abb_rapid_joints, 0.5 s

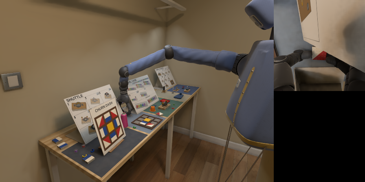R joints 100 31 -118 79 -68 12 162, 902 -254 13, 1 0 -100, 92 -39 1, 40, tips 0 -32 158, 15 30 160, -15 30 160. Torso joints 646. Base. Camera 466 905 579, 26 -92 -29, -96 -27 0
MoveAbsJ [99.6,30.7,-118.0,79.4,-68.3,11.6,161.7], vmax, fine, tool0;
g_MoveTo 39.7;
Set_thumb [0.0,-31.9,158.5];
Set_index [15.2,30.4,159.8];
Set_middle [-15.2,30.2,160.2];
Set_torso [645.8];
Set_base [0.0,0.0,0.0];

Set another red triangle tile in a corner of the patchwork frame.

MoveAbsJ [100.5,31.0,-117.5,80.2,-69.1,11.9,161.3], vmax, fine, tool0;
g_MoveTo 21.7;
Set_thumb [0.0,-27.8,158.1];
Set_index [15.2,26.7,158.9];
Set_middle [-15.2,26.3,158.9];
